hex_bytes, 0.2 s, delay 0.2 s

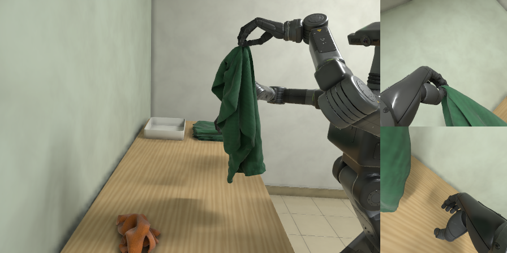R 189 396 1258, -3 100 0, -100 -3 6, 55, tips 15 12 124, 21 81 125, 4 82 125, -12 82 122, -28 85 109. L 185 5 1005, -67 67 33, 60 74 -29, 0, tips 12 -49 120, 22 -57 126, 4 -58 126, -12 -50 122, -27 -53 109. Base. Camera 678, 1 29 96, 100 -5 0

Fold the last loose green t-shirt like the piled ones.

7FC8008018008008006C88008008008008008008008008008008008008008008008097F1800800800800FFF800800800800800800800800800800800800800800800800800800
